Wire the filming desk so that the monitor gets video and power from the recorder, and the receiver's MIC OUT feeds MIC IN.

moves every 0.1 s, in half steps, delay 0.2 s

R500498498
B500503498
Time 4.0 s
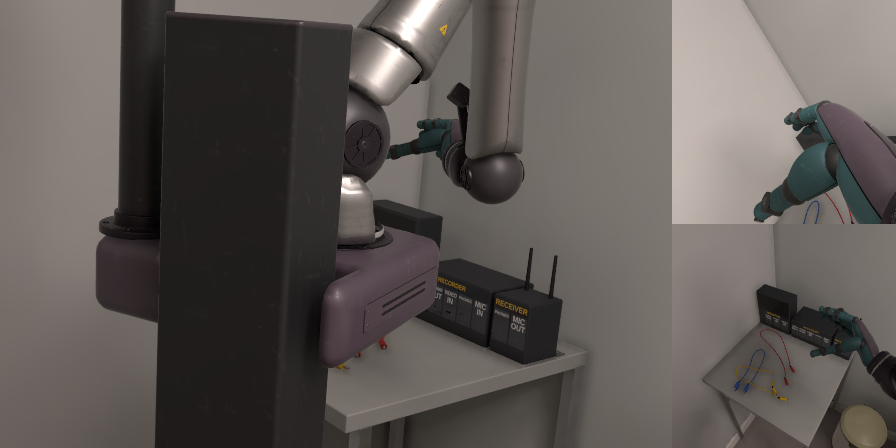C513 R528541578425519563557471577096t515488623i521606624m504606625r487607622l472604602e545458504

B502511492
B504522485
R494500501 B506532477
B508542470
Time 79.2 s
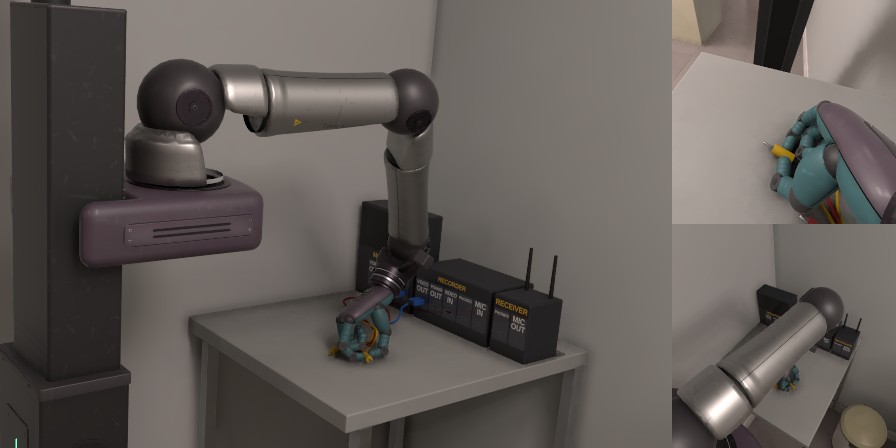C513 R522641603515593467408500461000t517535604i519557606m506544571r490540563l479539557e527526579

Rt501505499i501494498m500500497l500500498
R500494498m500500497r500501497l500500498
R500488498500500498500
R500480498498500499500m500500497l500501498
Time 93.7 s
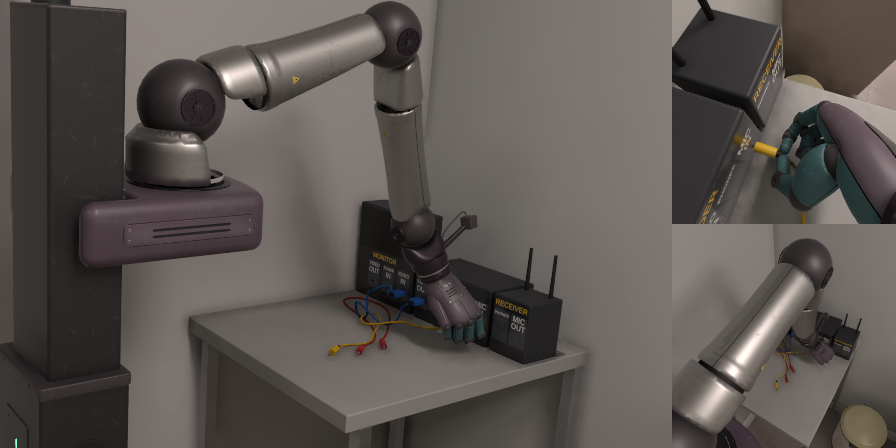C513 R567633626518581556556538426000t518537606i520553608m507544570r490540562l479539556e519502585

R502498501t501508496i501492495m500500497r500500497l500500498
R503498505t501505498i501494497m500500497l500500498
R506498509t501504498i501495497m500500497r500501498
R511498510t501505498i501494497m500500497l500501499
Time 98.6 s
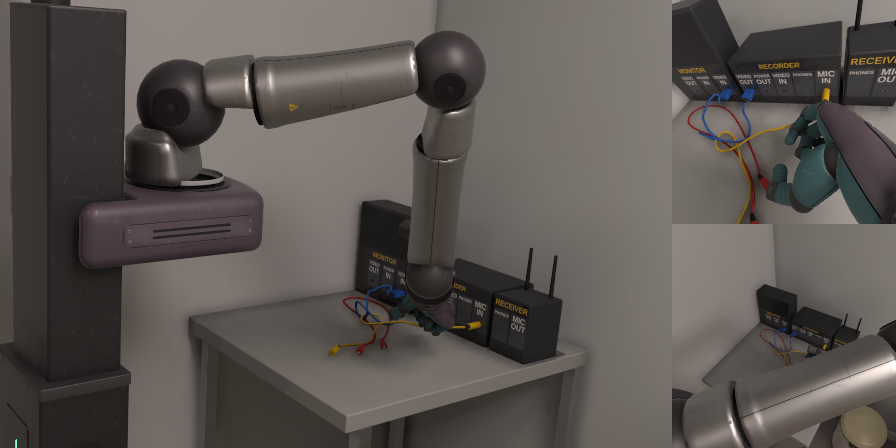C513 R539625618450567555578507562014t518526606i517568608m506543574r490540566l478540559e535512534

R470504497503450495500
R473504499501448496500
R473506499501450496500
R473506500501450496500
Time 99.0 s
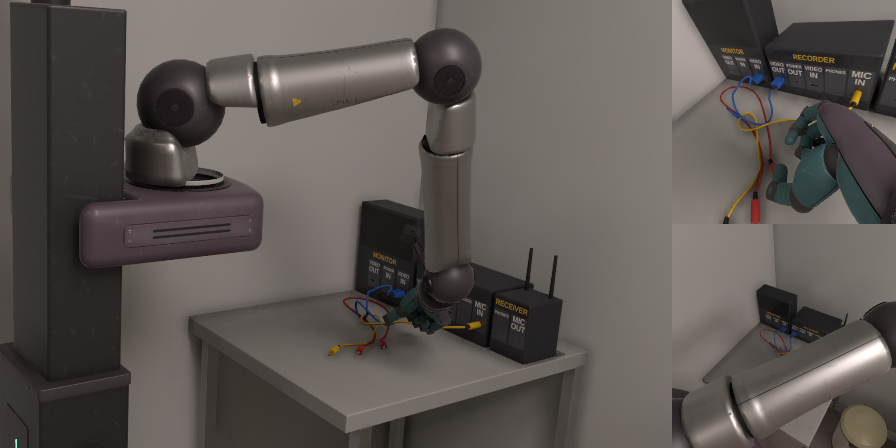C513 R534626618439568540558504582014t518526606i517568608m506543574r490540566l478540559e535511545

R473506499501450496500
R473506500501450496500
R473506499501450496500e493516553
R471506501500450494500e492514549
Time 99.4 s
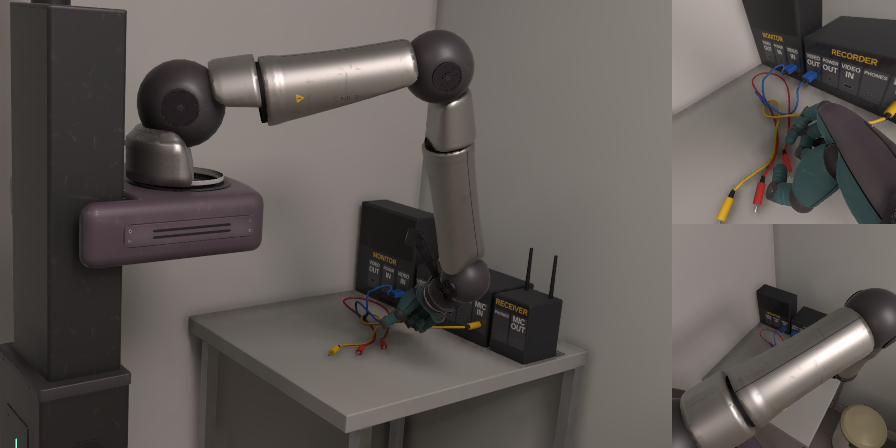C513 R529627617432570522532502595014t518526606i517568608m506543574r490540566l478540559e534512555

R473506499500450494500
R473508499500450494500
R473508499500452494500
R473508500500452494500
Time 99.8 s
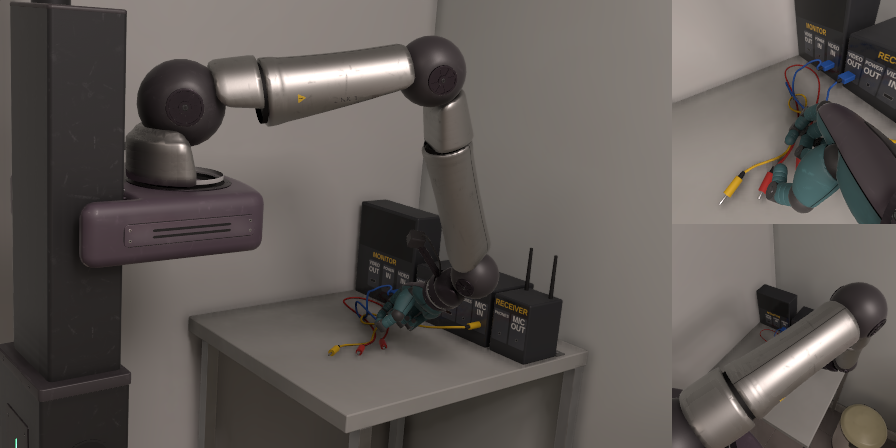C513 R526628617430572505508501600014t518526606i517568608m506543574r490540566l478540559e533514561

R471506501502452493500
R471508499502450493500e477514564
R471508499502450493500e470510569
R473508499502450493500e465514577
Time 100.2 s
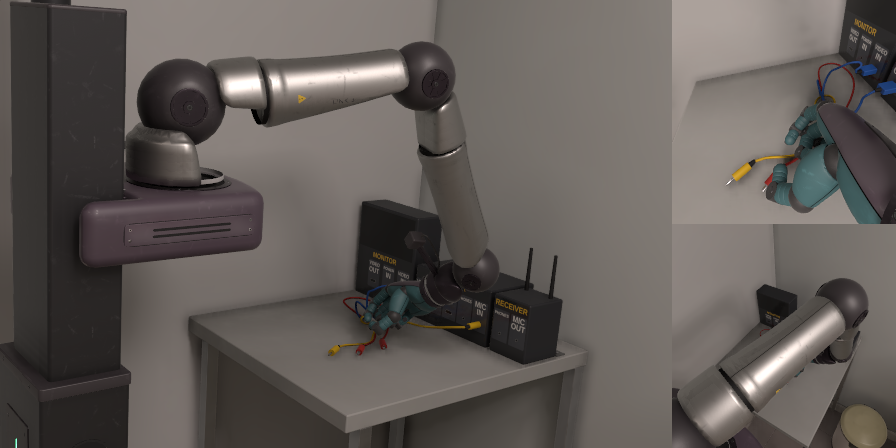C513 R521630616434574486481501598014t518526606i517568608m506543574r490540566l478540559e531516570

R473506499505452495500e463514575
R475506498505456495500e463510567
R479504499503462497500e464512561
R483504498503472497500e472508544
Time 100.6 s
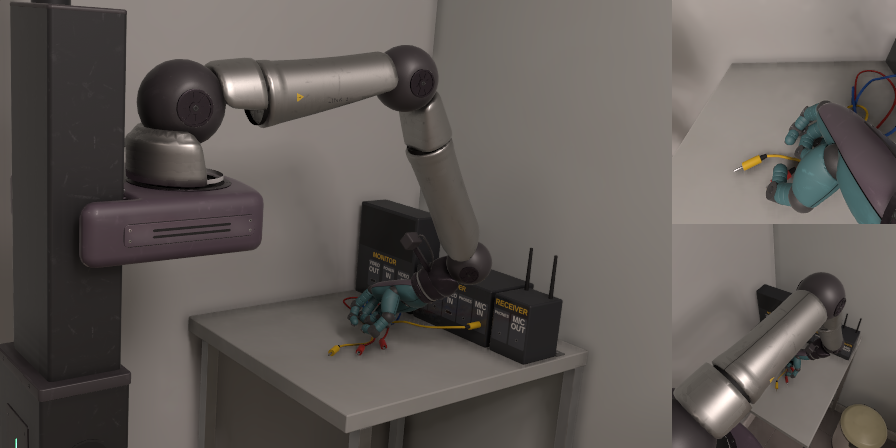C513 R517631615443577470454501589014t518526606i517568608m506543574r490540566l478540559e526518581

R487502499501480498500e481506530
R491500498501488498500
hold
hold
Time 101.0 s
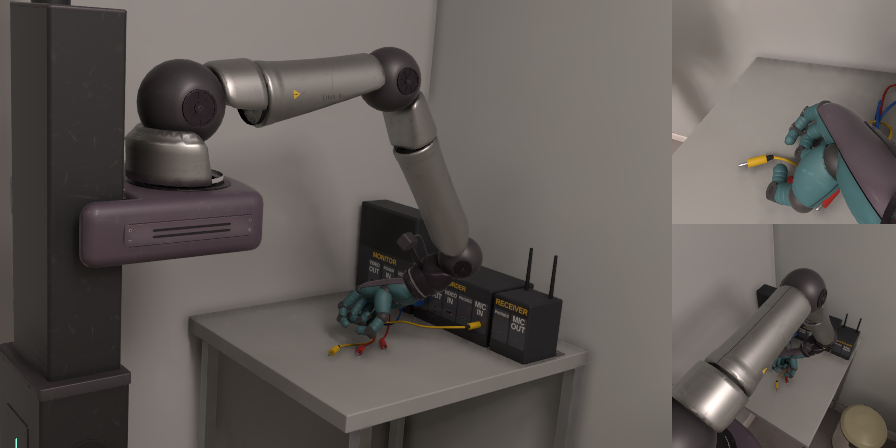C513 R514632615452579462438500578014t518526606i517568608m506543574r490540566l478540559e520519590

hold
R489502490503500497500
R479506481508500492500
R468514471513500486500
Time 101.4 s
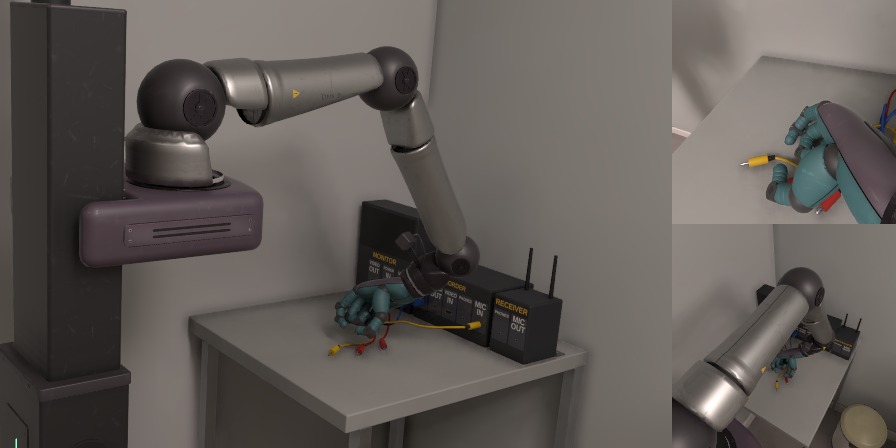C513 R514632615453579461436500577014t518526606i517568608m506543574r490540566l478540559e520519590

R463520466514500482500
R468530471513500484500
R479534481
R489534488
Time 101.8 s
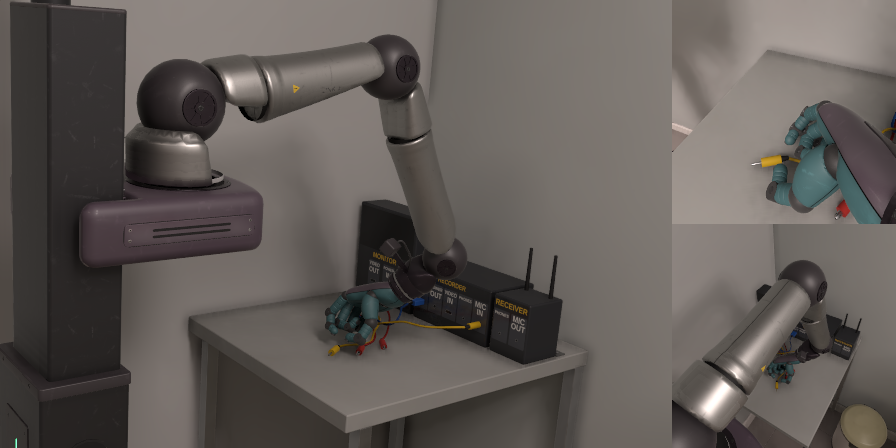C513 R510635611459585466436500577014t518526606i517568608m506543574r490540566l478540559e520514589

R494526493
R497516497
hold
hold
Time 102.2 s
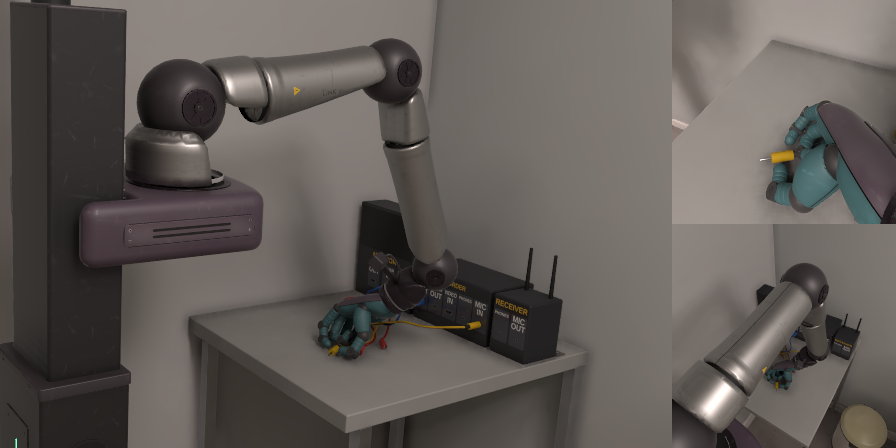C513 R508640609461586468436500577014t518526606i517568608m506543574r490540566l478540559e521516588

Rt500505500i501495500
Ri500495500
Ri500495500
Ri500495500
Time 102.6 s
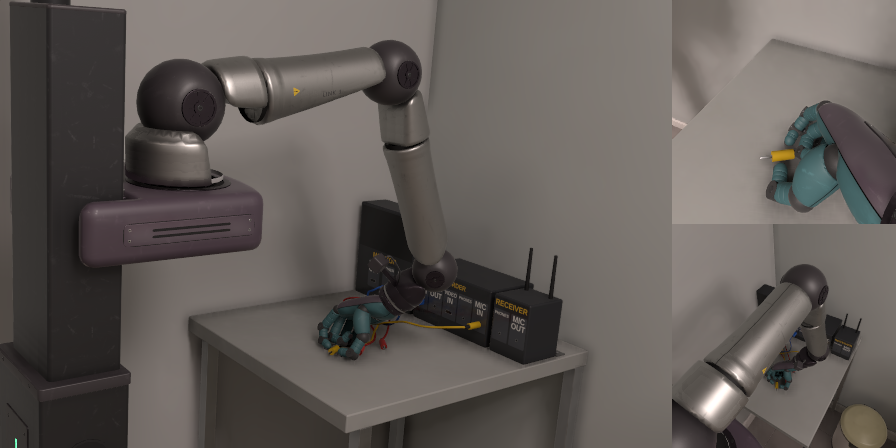C513 R508641609461587468436500577009t518529606i518564608m506543574r490540566l478540559e521516588

hold
Rt499502500i500495500
Rt499503500i500495500
Rt500503500i500501500
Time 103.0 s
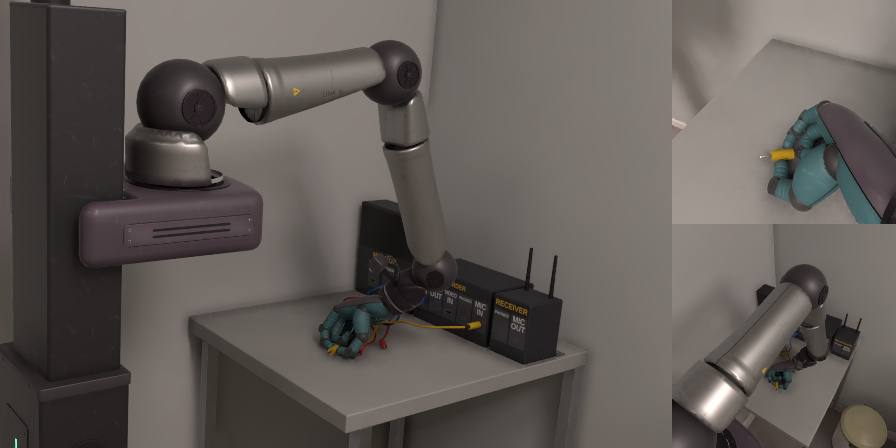C513 R508641609461587468436500577005t518531606i518561608m506543574r490540566l478540559e521516588

Rt500501499i500499499
Rt500505497i501494497m500500498r500500498l501500499
Rt501510495i502489495m500500497r500500497l501500497
Rm500500497r500500497
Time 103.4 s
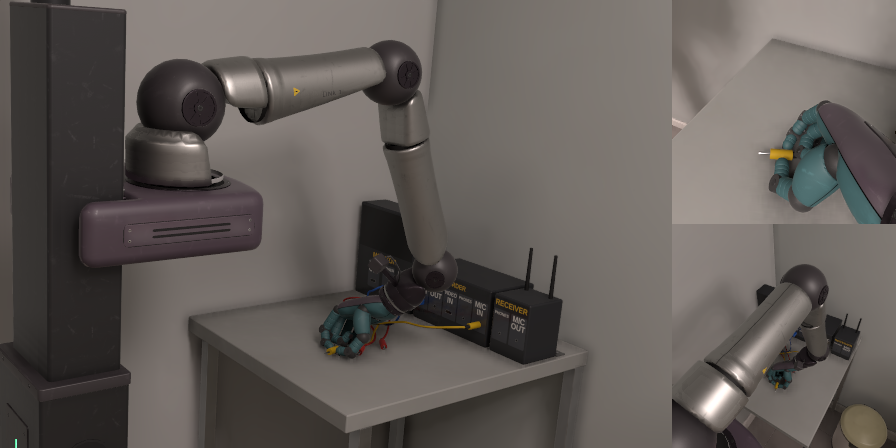C513 R508641609461587468436500577003t518533606i518559607m506543574r490540566l478540559e521516588

Rt500506498i501494498m500500497r500500497l501500498
Rt500504498i501496499m500500497r500500497l501500498
Rt500505498i501495498m500500497l500500498
Ri501496498m500500497r500500497l500500498
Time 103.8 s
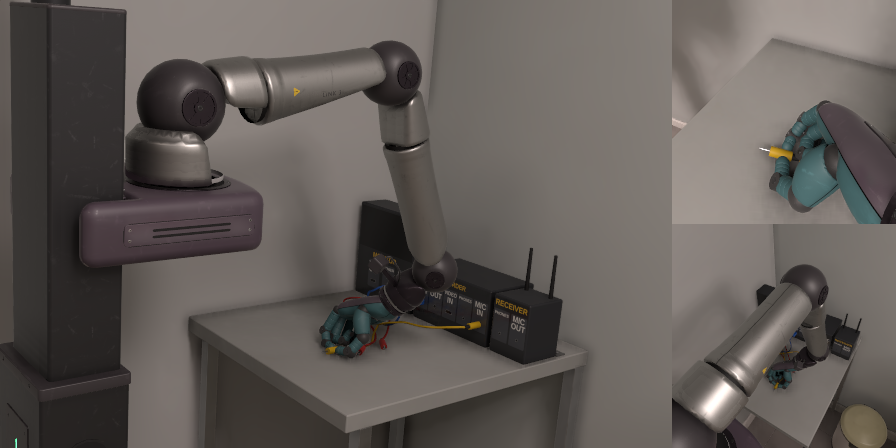C513 R508641609461587468436500577000t518535606i519557607m506543569r490540561l479540556e521517588

R500498498m500500497l500500498
R500494498t500506497i501494497m500500497r500501497l500501498
R500488498t500504498i500495498m500500497l500501498
R500480498499500502500m500501498
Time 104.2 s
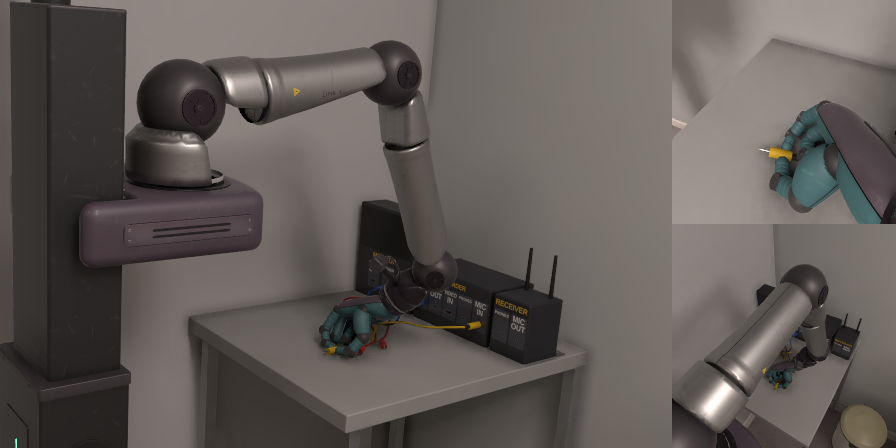C513 R508641609461587468436500577000t518535606i519557607m506543566r490540559l479540553e521517588

R500470498497500503500r499501499l500501499e501484496
R500458498495500505500m500501499
R500452498495500505500
R500462498495500505500m500501499r500502499
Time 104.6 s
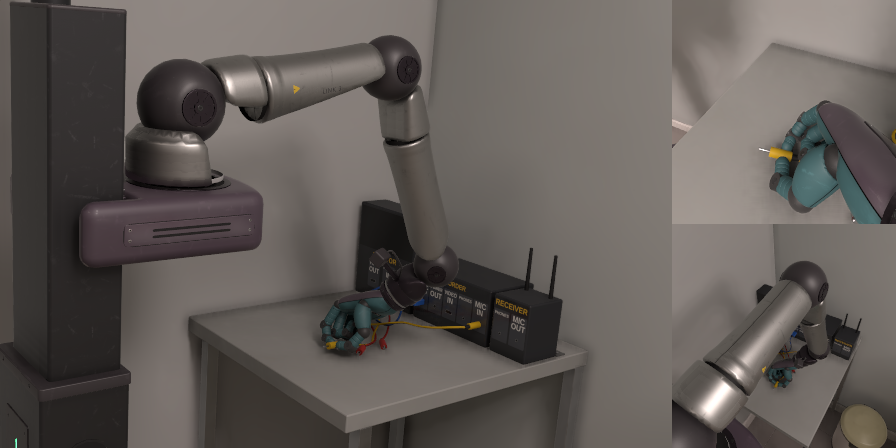C513 R508637609460585467436500577001t518535606i519557607m506544563r490542557l478541551e521513588

hold
R498492499
hold
hold
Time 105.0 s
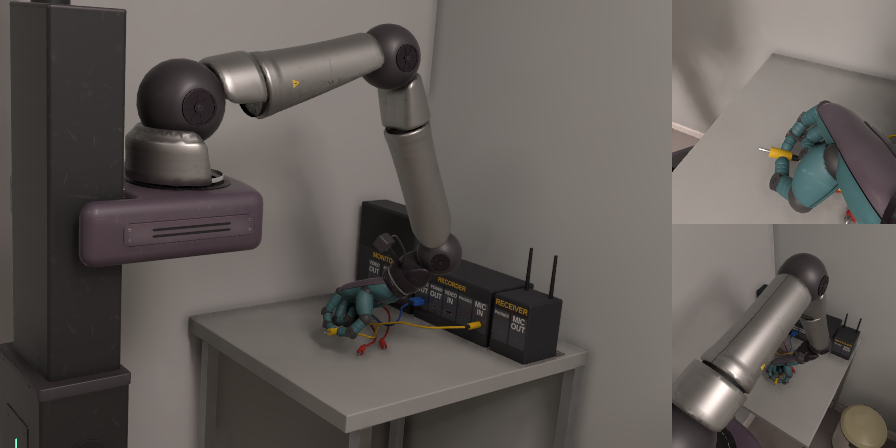C513 R508632609458584465436500577001t518535606i519557607m506545562r490543556l478542551e520510588

R503498497500506502500
R510496498501514504500
R519494495500524506500
R523492494500532508500
R529492491500540510500
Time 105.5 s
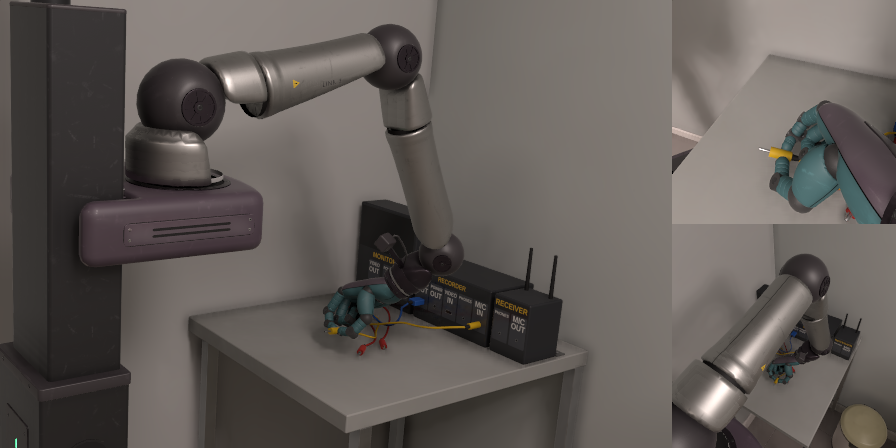C513 R509632609454583468441499581001t518535606i519557607m506545562r490543556l478542551e521511586

R531492490501544512500
R533490492501548512500
R533490492501548512500e530502439
R533490492503548512500e530504437
